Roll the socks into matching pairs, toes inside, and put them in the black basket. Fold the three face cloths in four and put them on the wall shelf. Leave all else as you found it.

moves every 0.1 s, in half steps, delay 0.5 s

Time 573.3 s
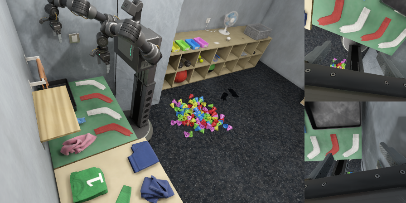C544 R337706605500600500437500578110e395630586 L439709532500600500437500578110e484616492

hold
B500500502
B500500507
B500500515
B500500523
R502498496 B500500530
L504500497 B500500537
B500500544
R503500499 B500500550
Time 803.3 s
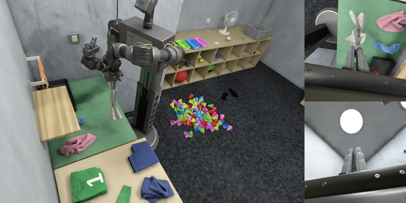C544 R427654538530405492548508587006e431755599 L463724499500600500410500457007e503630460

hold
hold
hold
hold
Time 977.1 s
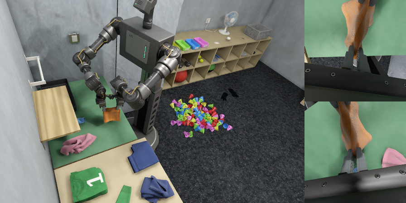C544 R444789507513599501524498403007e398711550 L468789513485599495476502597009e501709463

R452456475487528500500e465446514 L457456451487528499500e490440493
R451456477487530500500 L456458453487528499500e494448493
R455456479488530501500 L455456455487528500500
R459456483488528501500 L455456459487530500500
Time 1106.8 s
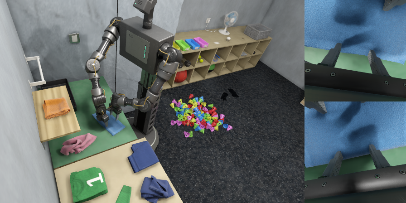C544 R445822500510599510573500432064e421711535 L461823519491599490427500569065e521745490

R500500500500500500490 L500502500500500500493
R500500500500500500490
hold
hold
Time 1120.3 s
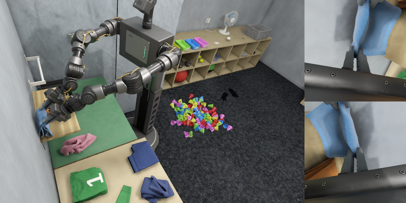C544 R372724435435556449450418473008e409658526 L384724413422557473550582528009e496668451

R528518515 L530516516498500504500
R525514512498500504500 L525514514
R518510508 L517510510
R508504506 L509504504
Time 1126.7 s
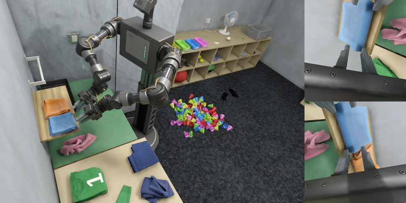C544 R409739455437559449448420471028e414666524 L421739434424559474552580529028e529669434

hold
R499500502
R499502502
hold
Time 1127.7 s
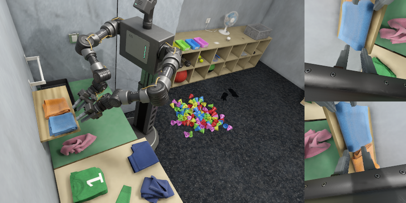C544 R410738455438561450446421470028e414664524 L421738434425561475554579530028e529668434

R515508549498486477500e437474537 L530520534498494499500
R518510557497484472500e420486553 L534526540498492499500
R519508564495480469500e405492566 L537530544498490499500
R522510567496480467500 L537532544498488499500
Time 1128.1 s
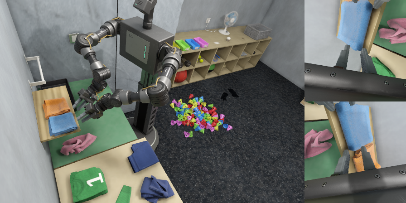C544 R410738457440562449445422470028e412663525 L422739435425561474554579530028e529668434

R524512571495478464500 L538536546498488499500
R524512571495478464500 L536536546497488501500
R522510572495478464500 L533538546497490501500e492538507
R520508571496478465500 L529540542498488499500e485536508
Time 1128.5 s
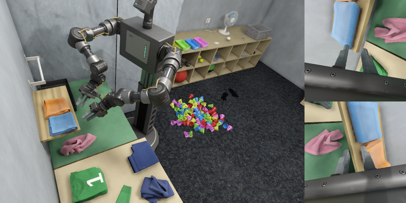C544 R414740467457569442436431466028e401658531 L429743442427561470552579532031e530670434

R519508564495480469500 L522542537498488499500e478538514
R515510558494482471500 L514544531498488499500
R512512554496482471500 L509550528498490499500
R510514555496482471500 L505558527498490499503
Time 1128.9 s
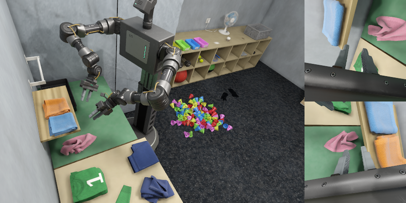C544 R418742481483574435427446458028e382660549 L436750451429560463549580535031e531676435

R510516555495482473500e473540606 L505568527497488501500
R510520560493482472500e484540601 L503578526496486500500
R509522561494482471500 L503586528496486498500
R506524562496482470500 L502594529498486499500
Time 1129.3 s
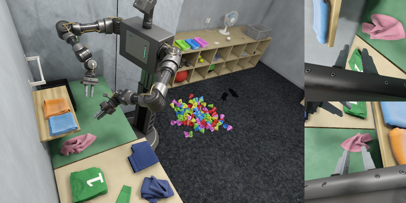C544 R421744493507573432423461450028e368669572 L440759458433560457547580538031e527684437

R505524560496482471500 L502596529498486499500
R507526561496482471500 L503600528497484501500
R507526556495484473500 L502598525498486499500
R506524554497484474500 L502596525498486499500
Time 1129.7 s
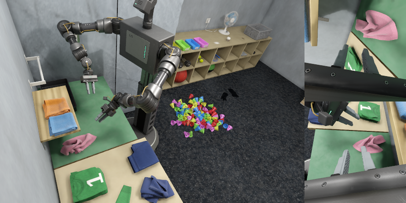C544 R424747505529568432424474441028e362677592 L441773463437559450544581540034e518692443

R503522550496486476500 L501588522498488499500
R503520546497486479500 L501582521498488499500
R504518539498488481500 L501570516498490499500
R504514530498490486500 L500558515498492499500
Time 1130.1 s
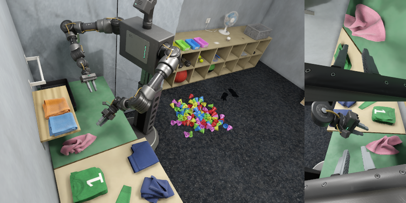C544 R425752517550558435427487433028e362683609 L441793469443558443540581543034e510706454

R501512521498494490500 L499542511
R500508513499496493500 L501526507500496500500
L501512503500498500500
hold
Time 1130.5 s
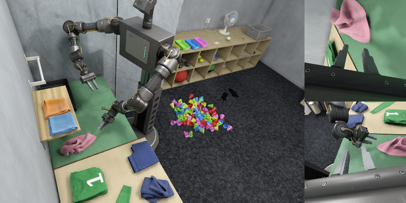C544 R425757527564547439433496426028e363687618 L441810473448558437536581545034e507721467

hold
hold
hold
L494502499500500500505
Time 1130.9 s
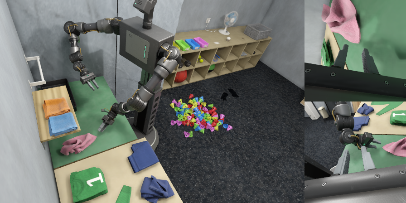C544 R425759531570542442436500423028e364689620 L441818475451558435535582546034e506728476

L485502500500498500508
L473504501
L464504501500498500500
L456506499500498500500
L451506497500496500505
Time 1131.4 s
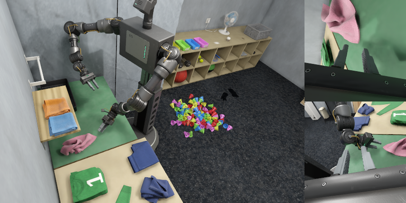C544 R425759531570542442436500423028e364689620 L441818475450557435535582546034e506729476

L453508498500496500500
L456506495500496500500
L464504492500496500500
L472504489500496500500
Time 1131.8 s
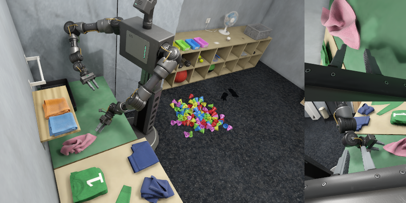C544 R425759531570542442436500423028e364689620 L435819475451557434534582546042e505730480

L483504483500496500500
L490502478
L492500479502498501500
L492500479
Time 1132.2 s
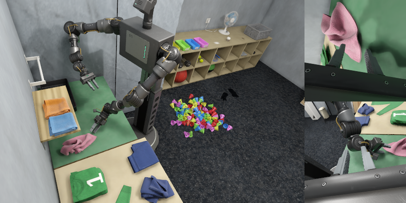C544 R425759531570542442436500423028e364689620 L426820474453557433533582547047e501732488

L492500479
L497498479
L504496482500496500500
L513496482500494500500
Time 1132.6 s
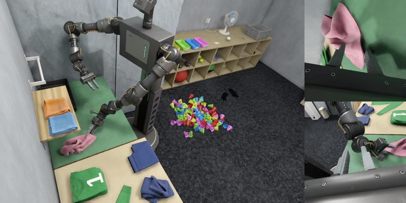C544 R425759531570542442436500423028e364689620 L422821471455557432532582548047e498733493

L517496483500490500500
L520496485500488500497
L523496489500486500500e503498495
L526500488498488499495e503498493
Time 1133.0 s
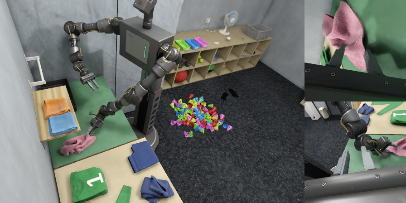C544 R425759531570542442436500423028e364689620 L421821467455558432531582548047e498732493

L527500489498488499500
L527500490500488500500
L522500495500490500500
L515500496500494500500
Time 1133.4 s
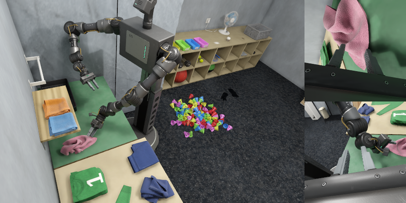C544 R425759531570542442436500423028e364689620 L424820464460558429528582551047e499732491

L510500498
hold
hold
hold
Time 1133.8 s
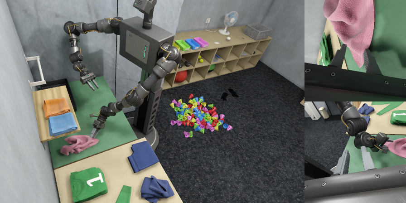C544 R425759531570542442436500423028e364689620 L430820461466557425524582552042e500732489

L502502505
L505502513500502500500
L509502519503504499500
L513502519503506499500
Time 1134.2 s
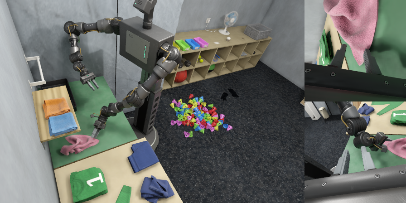C544 R425759531570542442436500423028e364689620 L431820461468558425523582553042e501733488

L517502515503506499500
L524504511503508499500
L526502506504510497500
L529502505504510497500
L527502499504510497500
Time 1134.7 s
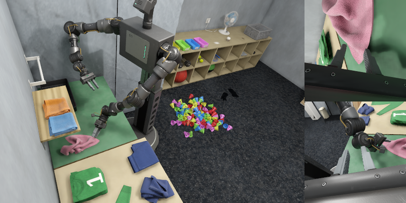C544 R425759531570542442436500423028e364689620 L432820464467558426524581553042e502733488

L524504496504510500500
L520502490505508498500
L521504488505508498500
L517504488504508497500
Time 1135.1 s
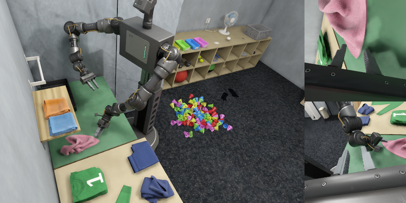C544 R425759531570542442436500423028e364689620 L437821466463560429528580553042e506732482

L511504490
L507500494501502498500
hold
L500500500
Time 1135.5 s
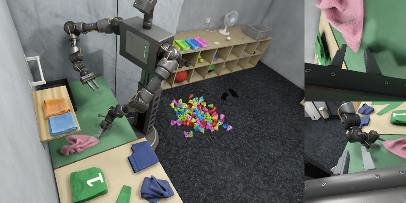C544 R425759531570542442436500423028e364689620 L442821465459563434533578554042e510730476

hold
hold
L501500498505502498500
L499502497510504493500
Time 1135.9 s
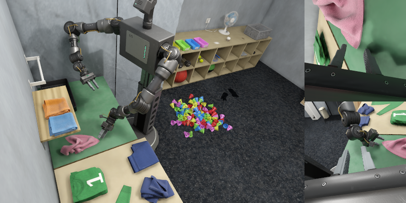C544 R425759531570542442436500423028e364689620 L444822463458564436535577554042e512729472

L496504494517506488500
L494506493522508482500
L497508488527510480500
L494508489530512479500
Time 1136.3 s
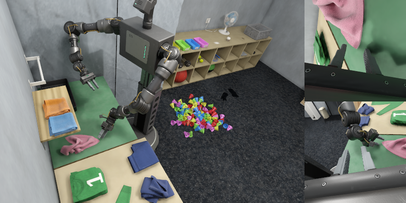C544 R425759531570542442436500423028e364689620 L444822463458564436535576554042e512729472

L495508487530512479500e493482488
L494506489527510480500
L495504491521508483500
L494504493514506489500
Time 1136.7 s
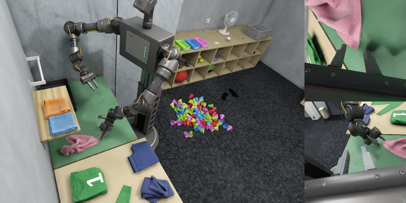C544 R425759531570542442436500423028e364689620 L443823462462576447545565561042e514728469

L494504493508502493500
L496502494504500495500
L494502493504500497500
L494502493
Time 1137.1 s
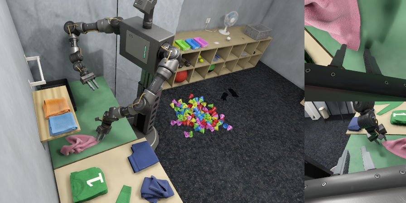C544 R425759531570542442436500423028e364689620 L442824460471589465558545568042e514725466

L493502492501500498497
L494502493
L493500492500500500497
L493500492
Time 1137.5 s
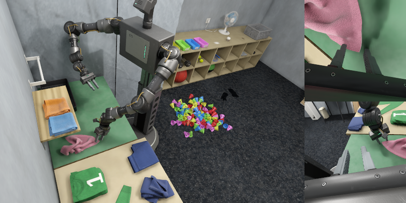C544 R425759531570542442436500423028e364689620 L441825459475592471561539569042e511724467

L493498492
L494494493499500502500
L494490493
L494488493496500503500
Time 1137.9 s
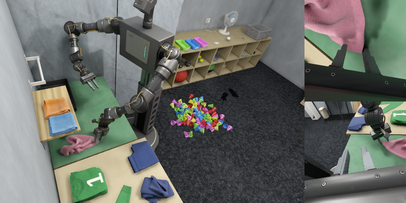C544 R426759531570542442436500423028e364689620 L440825457476593472561537570039e509723469

L494486493
L494486493496500503500
L493484492496500505500
L493484490493500506500
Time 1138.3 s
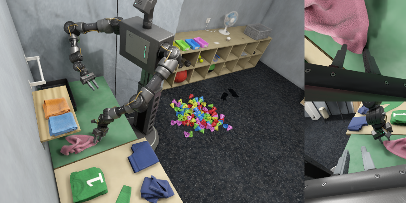C544 R425759531570542442436500423028e364689620 L439825456475593472561538570039e508723469

L495486491492500507500
L496488494492500507500
L496494498
hold
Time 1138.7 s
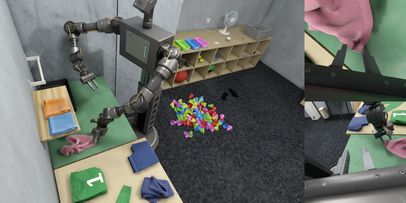C544 R425759531570542442436500423028e364689620 L437822454473592470561540569039e508722467

hold
L500500500
hold
L500502500499500502496
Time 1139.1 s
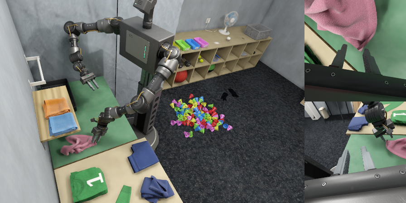C544 R425759531570542442436500423028e364689620 L436819453470589466559546567039e510721465

L500504500
L502508501500500500488
L504510502
L505510504500500500492
L505510504
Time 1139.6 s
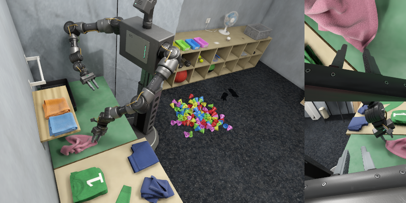C544 R425759531570542442436500423028e364689620 L436819453469589465559547566039e510721465

L505508504500500500491
L506506507
hold
hold
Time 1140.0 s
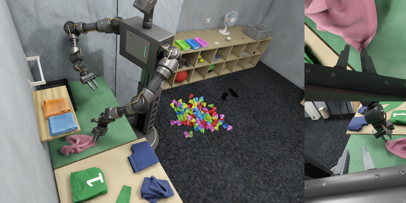C544 R425759531570542442436500423028e364689620 L436821453469588465558547566021e510722466

hold
L502500501500500500495
L502500501500500500495
hold
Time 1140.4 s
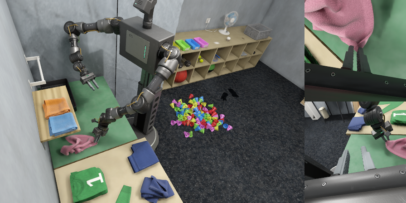C544 R425759531570542442436500423028e364689620 L437822454469588465558547566010e511723467

hold
hold
hold
hold
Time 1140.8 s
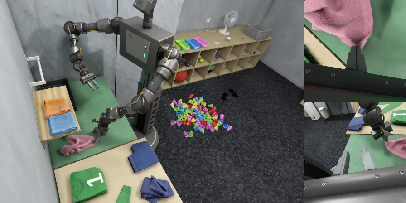C544 R425759531570542442436500423028e364689620 L437822455469588465558547566000e511723467

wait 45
L500494500497500501511
L500488500497500501520
L504486502496500503500
L505486503496498505523
L509488509493500506500
L511488514492500507508
L511490514492500507500
L510494511495500506500
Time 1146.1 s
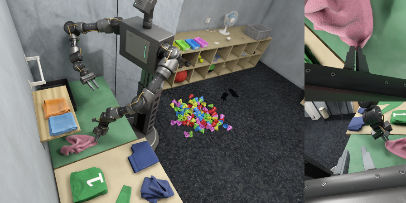C544 R425759531570542442436500423028e364689620 L437821455468588464558548566005e511723466

L506496507
hold
hold
hold
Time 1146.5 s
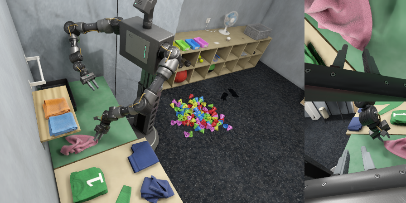C544 R425759531570542442436500423028e364689620 L439819457465585460556553564036e515723464

L505506503504506495500
L510514507509512491500
L513520506513514486500e491492496
Re497494496 L510522507516514485500
L504524502514510484500
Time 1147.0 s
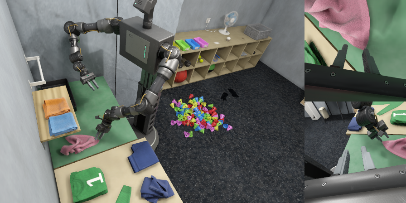C544 R425759531570542442436500423028e364689620 L440818458463583459555555563036e517723463

L500524500513504486500
L496518498510500489500
L496512498508500493500
L495506497504500495500
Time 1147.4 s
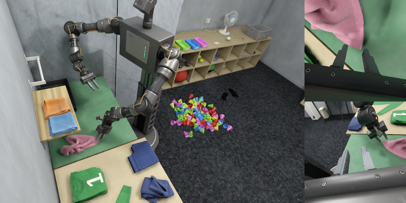C544 R426759531570542442436500423028e364689620 L442821459466588467563548561036e516722462

L496504494504500497500
L493502492
L493502492501500498500
L491500491
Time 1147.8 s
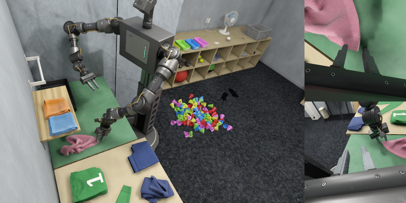C544 R425759531570542442436500423028e363688619 L442825459473593475568537563036e512722465

L491500491
L490500493
L492500494
L492500494
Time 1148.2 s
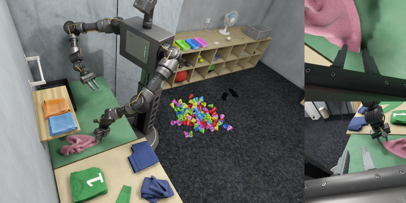C544 R426759531570542442436500423028e363688619 L441826458475594477569534564037e509722467

L494498493
L494494493
L494492495
L494492495
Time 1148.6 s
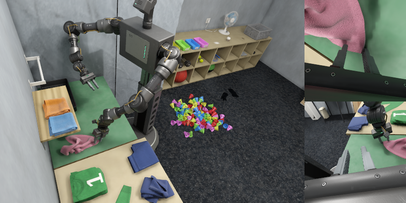C544 R425759531570542442436500423028e363688619 L439826456475594477569534564036e507722468

L497494496
L499496497
hold
hold
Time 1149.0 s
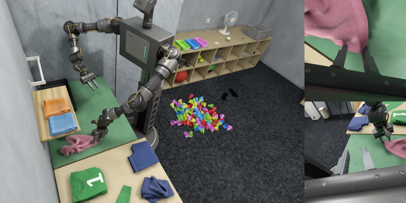C544 R425759531570542442436500423028e363688619 L438825455475594477569534564036e506721468

L503500504500500500492
L505502504500500500483
L508504506
L508504506500500500484
L509504509
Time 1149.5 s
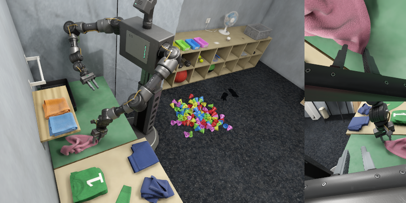C544 R425759531570542442436500423028e363688619 L437824454475594477569534564036e505721468

L507502508500500500495
L506502507500500500490
L503502504
hold
